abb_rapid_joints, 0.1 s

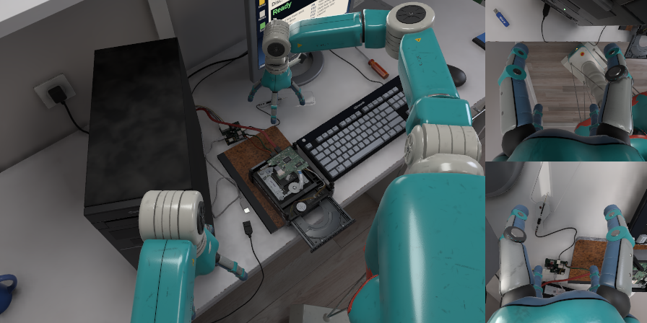R joints 3 90 -10 92 -90 79 92, 351 -604 79, 0 1 -100, -2 100 1, 126, tips 0 -73 123, 73 0 123, 0 73 123, -73 0 123. L joints 104 19 -66 79 -80 99 -6, 416 -46 276, 0 0 -100, 0 -100 0, 126, tips 0 73 123, 73 0 123, 0 -73 123, -73 0 123. Torso joints 375. Camera 269 138 937, 14 -52 -84, -99 -16 -7
T_ROB_R: MoveAbsJ [2.8,89.6,-10.1,92.2,-90.0,79.4,92.1], vmax, fine, tool0;
T_ROB_R: g_MoveTo 126.1;
T_ROB_R: Set_thumb [0.0,-72.6,123.1];
T_ROB_R: Set_index [72.8,0.0,122.9];
T_ROB_R: Set_middle [0.0,72.8,122.9];
T_ROB_R: Set_ring [-72.9,0.0,122.9];
T_ROB_L: MoveAbsJ [104.5,18.9,-65.8,79.3,-79.9,98.9,-6.4], vmax, fine, tool0;
T_ROB_L: g_MoveTo 126.1;
T_ROB_L: Set_thumb [0.0,72.7,123.1];
T_ROB_L: Set_index [72.8,0.0,123.1];
T_ROB_L: Set_middle [0.0,-72.8,123.1];
T_ROB_L: Set_ring [-72.8,0.0,123.1];
Set_torso [375.1];

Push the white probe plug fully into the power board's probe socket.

T_ROB_R: MoveAbsJ [-3.5,90.8,-8.1,92.3,-89.3,75.5,98.3], vmax, fine, tool0;
T_ROB_R: Set_thumb [0.0,-71.6,123.1];
T_ROB_R: Set_index [72.5,0.0,123.1];
T_ROB_R: Set_middle [0.0,73.2,122.8];
T_ROB_R: Set_ring [-72.6,0.0,122.8];
